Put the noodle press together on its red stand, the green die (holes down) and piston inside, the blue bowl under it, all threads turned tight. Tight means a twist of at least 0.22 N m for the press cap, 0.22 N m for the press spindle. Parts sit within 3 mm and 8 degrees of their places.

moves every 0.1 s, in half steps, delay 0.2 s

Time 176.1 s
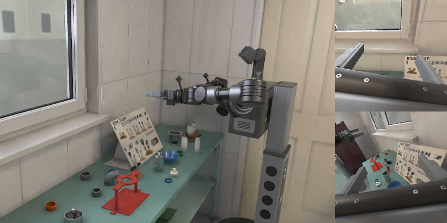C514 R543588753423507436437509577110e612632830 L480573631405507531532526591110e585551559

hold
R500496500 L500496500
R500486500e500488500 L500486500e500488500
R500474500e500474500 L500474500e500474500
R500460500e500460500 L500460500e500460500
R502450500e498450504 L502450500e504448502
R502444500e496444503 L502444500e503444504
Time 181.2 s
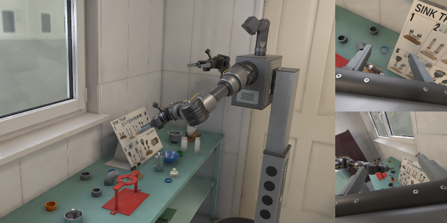C514 R543548753423507436437509577110e612592830 L469631658417556500506509599080e528578585

L529538508503494494500e455464541
L533542508501496492500e459476537
L549552512503494490500e462484546
L574572518506492487500e458496561
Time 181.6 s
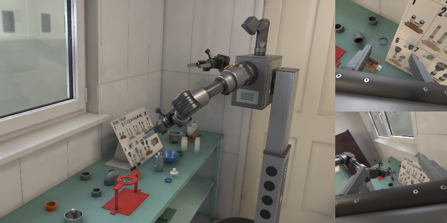C514 R543548753423507436437509577110e612592830 L474639660420559499503506600080e519571593

L591574518506490487500e459506565
L599566515506488487500e477528554
L592550510506490487500e498540532
L576538506505492489500e504538517
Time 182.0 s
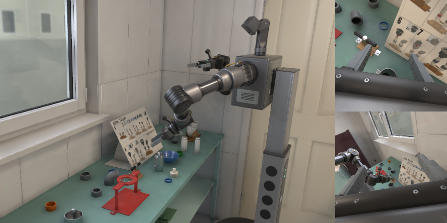C514 R542548753423507436437509577110e612592830 L489652664425566496497502600080e511571605

L544520500
L520510501
L506502501500500498500
hold
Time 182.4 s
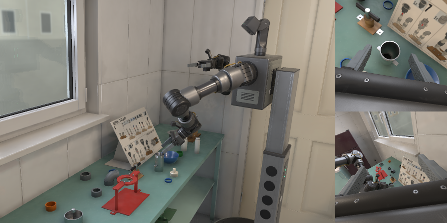C514 R543548753423507436437509577110e612592830 L500657664428569496494500600080e511576609

hold
L490524499500500500484
L476550499
L466564498
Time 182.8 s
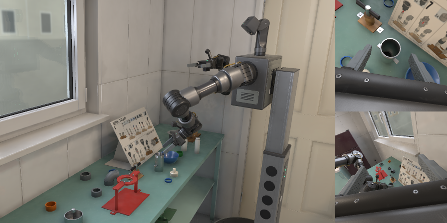C514 R543548753423507436437509577110e612592830 L500657664428570496494500600080e511577608

L460560499
L460552497
L466540498
L480522497
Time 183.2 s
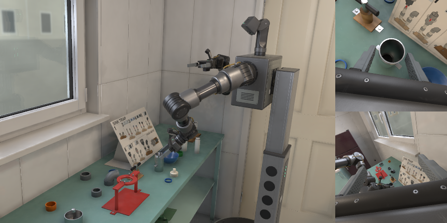C514 R542548753423507436437509577110e612592830 L492670664428570495493500600064e513582610

hold
L498500500
L500498500500500500460
L500498500500500500460
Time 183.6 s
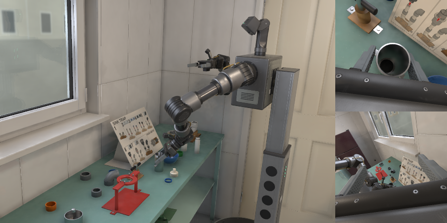C514 R543548753423507436437509577110e612592830 L489673664428570496494500600064e514584610

L500498500500500500460
L500500500500500500460
L500500500500500500490
L500500500500500500490
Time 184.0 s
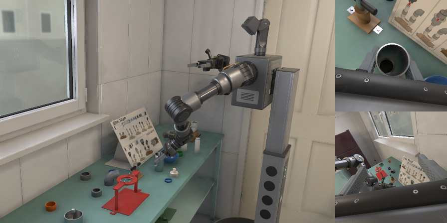C514 R543548753423507436437509577110e612592830 L489673664428570495494500600051e514584609

L500500500500500500490
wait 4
L500478500
L501456496
L498438467500498500500
L496434433
L494436406500498500500
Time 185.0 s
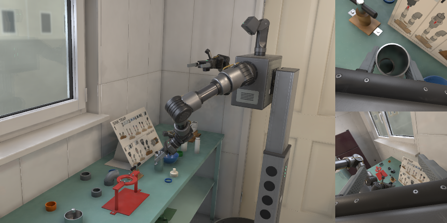C514 R542548753423507436437509577110e612592830 L489666662429570495493500600051e516581603

L493440394500496500500
L494450386e550432410
L492452386500496500500e569440404
L491454382500496502500e581440405
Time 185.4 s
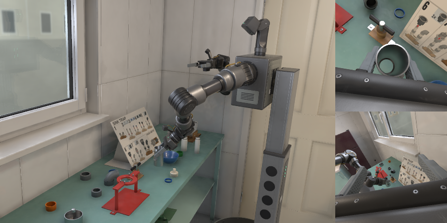C514 R543548753423507436437509577110e612592830 L488656645429570494491500600051e521566587

L489456384500496502500
L491460382
L491462384500496500500
L491464380500496500500
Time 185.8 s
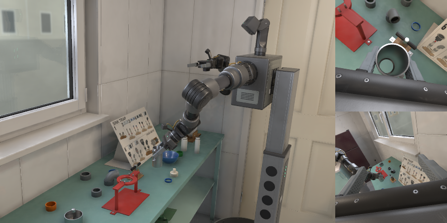C514 R543548753423507436437509577110e612592830 L486647619429570492489500599051e538554570

L491468382500496500500
L489470384500496500500
L490474392498496500500e566466472
L490478416498496500500e553482481
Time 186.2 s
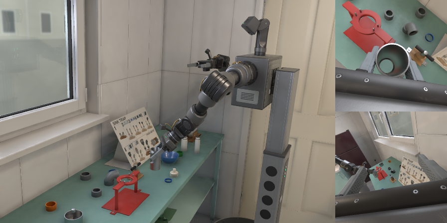C514 R543548753423507436437509577110e612592830 L484640595429570491487500599051e554543560

L493486441e534488488
L496492469
hold
L500498500
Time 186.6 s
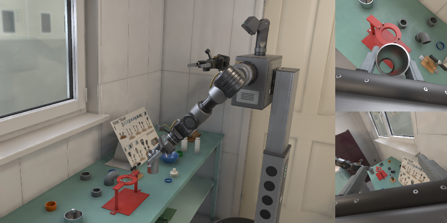C514 R543548753423507436437509577110e612592830 L483638582430570489485500599051e562540558

hold
hold
L476500497
L450500494
L417502489502500502500
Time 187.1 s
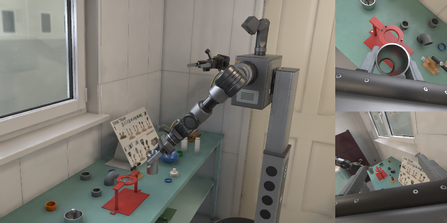C514 R543548753423507436437509577110e612592830 L482638582430570489485501599051e561540558

L399504487
L395506487
L409508486500502500500
L441518490
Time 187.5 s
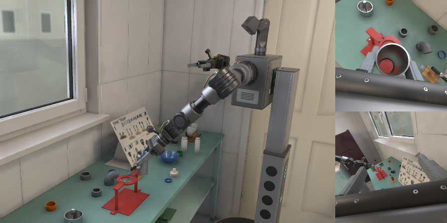C514 R542548753423507436437509577110e612592830 L463639579429570490485500599051e551544562

L472528496
L494530501
L500526500
L502528498
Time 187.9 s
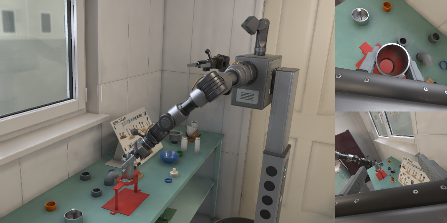C514 R543548753423507436437509577110e612592830 L454644578429570490486499599051e543548566

L502534500
L502534502
L502530500
L502524500
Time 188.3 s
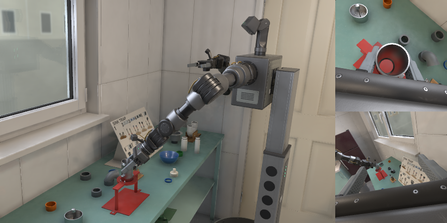C514 R543548753423507436437509577110e612592830 L454650578429570490486500599051e540551568

L502520500
hold
hold
L502498500
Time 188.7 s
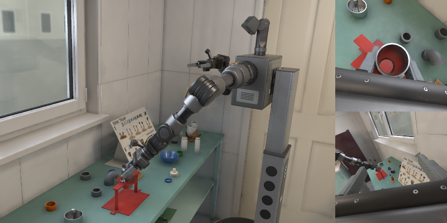C514 R543548753423507436437509577110e612592830 L454655578429570490486500599051e537554570

hold
hold
L502500500500500500523
hold
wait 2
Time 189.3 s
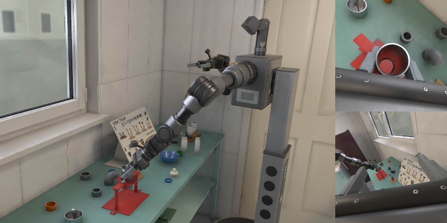C514 R543548753423507436437509577110e612592830 L455655578429570490486500599062e537554570

hold
hold
L504490501
L512472502
L524450503
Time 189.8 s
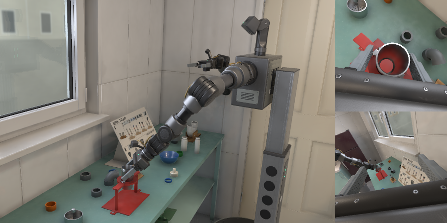C514 R543548753423507436437509577110e612592830 L455655578429570490486500599074e538553570

L536430505
L544428522500498498500
L550444551501494492500e545474476
L552468583503492488500e519494490
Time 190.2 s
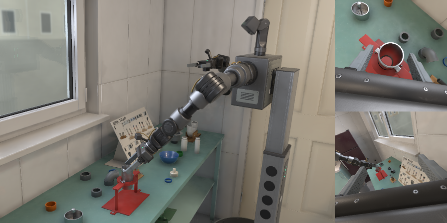C514 R543548752423507436437509577110e612592830 L462642580430570489485500599074e547546564

L552490601504490484500
L551502609502490484500
L552506613502488482500
L553506610504488482460
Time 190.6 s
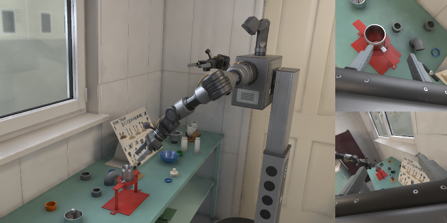C514 R543548753423507436437509577110e612592830 L472639597436576487479499598074e547546564

L552506611504488482460
L550508611504488482460
L550508611504488482460e390528601
L550510611504488482460e388518619
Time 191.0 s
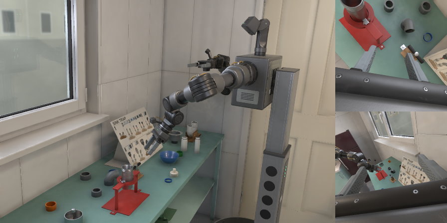C514 R543548753423507436437509577110e612592830 L482640619446583485472499596048e531552575

L550508611504488484473e390502637
L550510611504486484500e396488650
L550510611504486484500e409472664
L550512611504488482500e426460666
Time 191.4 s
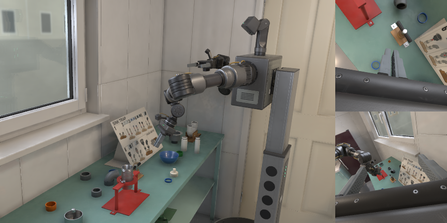C514 R542548753423507436437509577110e612592830 L492642641457589485464498593003e511553599

L551514609504488482500e443456664
L551516609504488482500e458468654
L551518609506488485500e476488638
L551522609508488485500
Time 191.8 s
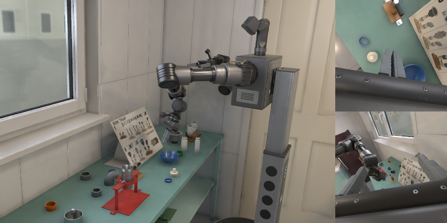C514 R543548753423507436437509577110e612592830 L503645665469594485456500590003e498546631

L550526611508488485500
L551530609508488485500
L549532609508490485500
L549538609510488485500
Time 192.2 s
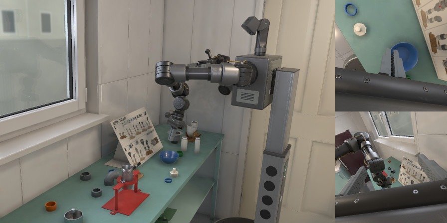C514 R543548753423507436437509577110e612592830 L511649684478597487449500586003e497549653

L545542607510488485500e515538574
L543550602510488485500e517540569
L542556598510490485500
L539562592512490487500
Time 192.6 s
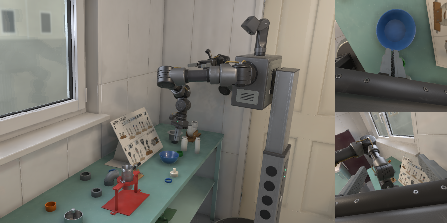C514 R543548753423507436437509577110e612592830 L520658705489599492443501582003e500557669

L534566585511490489500e527572540
L528560568509490491500
L522550549507492491500
L510530530
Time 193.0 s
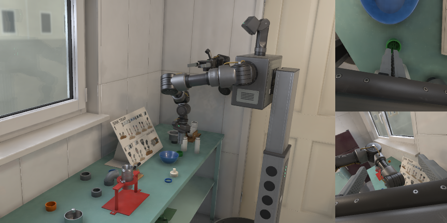C514 R543548753423507436437509577110e612592830 L528671724498600498436501577003e505570678

L504514513504498499500
hold
hold
hold
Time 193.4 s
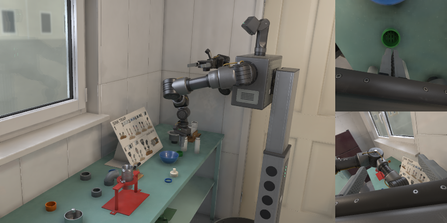C514 R543548753423507436437509577110e612592830 L529674726500600500435500576003e507573679

L491512489
L484526480
L485536478
L488536484
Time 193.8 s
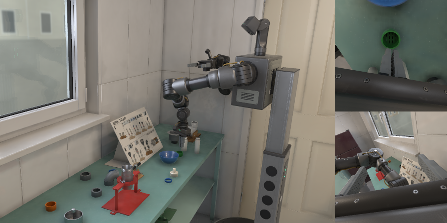C514 R543548753423507436437509577110e612592830 L527677724500600500435500576003e506574677

L493534491
L499530496500500500515
L500518500
hold
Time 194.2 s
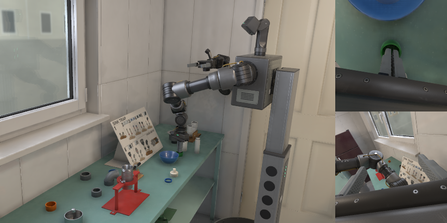C514 R543548753423507436437509577110e612592830 L526684722500600500435500576010e507579676

hold
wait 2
L500484500
L499466496
L482442482
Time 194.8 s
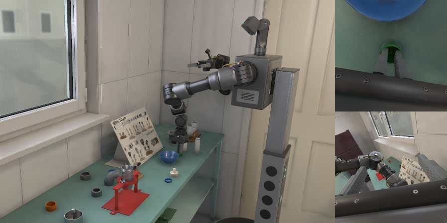C514 R543548753423507436437509577110e612592830 L526684722500600500435500576015e507579676

L465430459e467440456
L450426437
L446436421
L441444408
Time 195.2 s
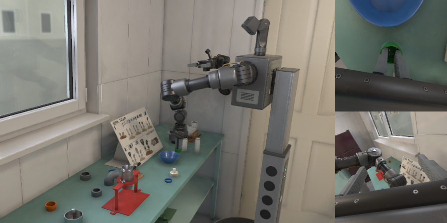C514 R543548753423507436437509577110e612592830 L521672717500600500435500576015e502568667

L442450402498498500500
L444458400
L446462398e497460395
L447466396e504458392
